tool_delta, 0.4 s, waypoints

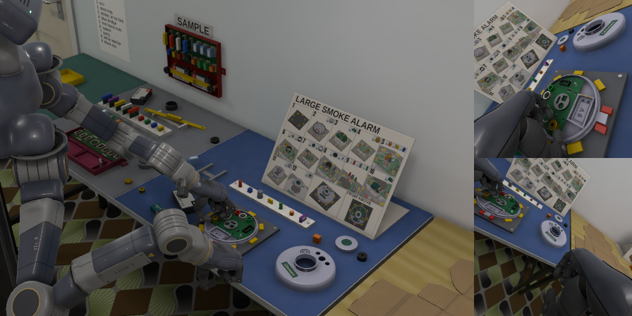R -43 955 1011, 0 100 0, 83 0 56, 11, tips 17 28 106, 17 65 108, 6 43 74, -10 40 66, -21 39 60. L -66 1049 1363, 4 100 1, -98 4 -20, 12, tips 22 -28 107, 18 -65 109, 6 -44 64, -10 -41 57, -22 -41 51. Base. Camera 1070, 0 53 85, 100 1 0

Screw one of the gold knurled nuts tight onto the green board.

R500500500500500500501t500500500i500499500m500500500r500500500l500500500 L500500500500500500488t497487495i503516494m500500508r500501507l501502507 B500500500
